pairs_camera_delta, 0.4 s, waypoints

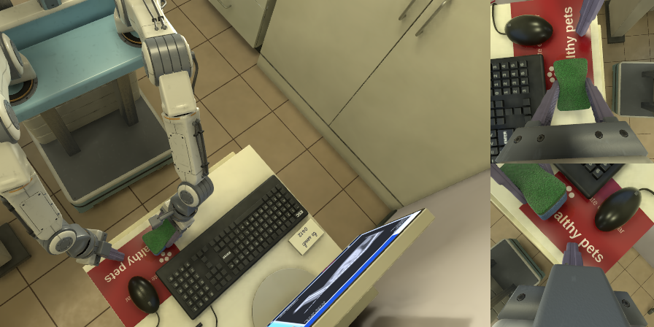R -341 251 1030, 27 40 87, -14 91 -38, 0. L -226 196 1047, -46 56 69, -65 -74 17, 49. Camera 1110, 16 -35 -92

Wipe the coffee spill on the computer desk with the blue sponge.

R: position x=-1 y=+1 z=+4 rotation rx=+0.2 ry=-0.3 rz=+0.2 grip=+1 | L: position x=+54 y=-52 z=+2 rotation rx=-0.1 ry=-0.2 rz=+0.1 grip=-1
